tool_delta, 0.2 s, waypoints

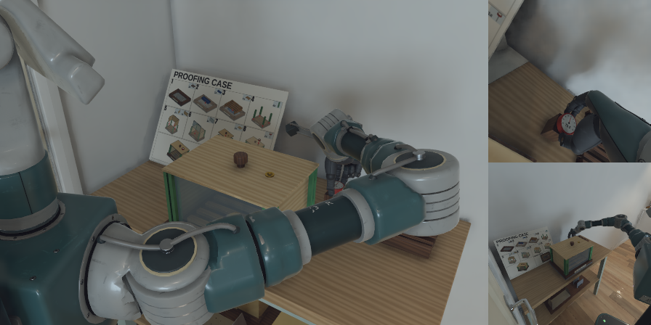R 220 567 888, 0 100 0, 54 1 84, 35, tips 15 21 124, 24 71 125, 7 71 125, -9 40 58, -21 40 53. Base. Camera 662, -1 49 87, 100 1 0

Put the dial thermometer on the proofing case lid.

R500500470500500500485t501517496i499490498m500491498r499501498l500500499 B500500500
